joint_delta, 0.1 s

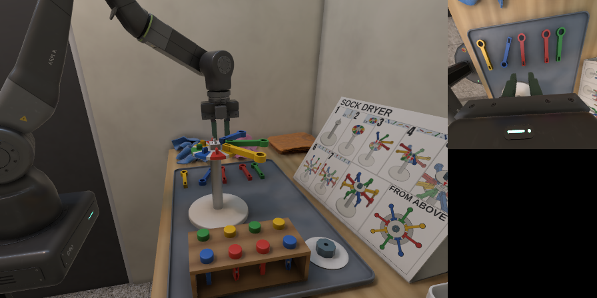R joints -26 39 81 0 60 -62, 555 171 153, 0 -1 -100, 100 -3 0, 25. Torso joints 473. Base. Camera 461 -539 396, 13 92 -36, 99 -16 -4

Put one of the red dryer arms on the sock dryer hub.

R490557510502433512500 B500500500
